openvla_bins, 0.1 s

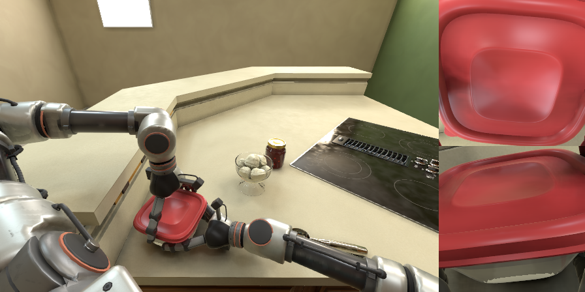R -102 221 559, -92 0 39, 35 -40 85, 126, tips 0 -76 144, 23 76 145, 0 69 146, -23 66 147. L -128 176 547, 2 85 52, -35 49 -80, 126, tips 0 93 133, 23 -87 139, 0 -88 138, -23 -88 139. Base. Camera 1425, 0 -87 -50

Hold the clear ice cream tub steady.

128 128 128 128 128 128 226 128 128 128 128 128 128 128 128 128 128 128 128 128 130 129 128 128 128 255 128 128 128 128 128 128 128 129 128 128 128 128 128 128 128
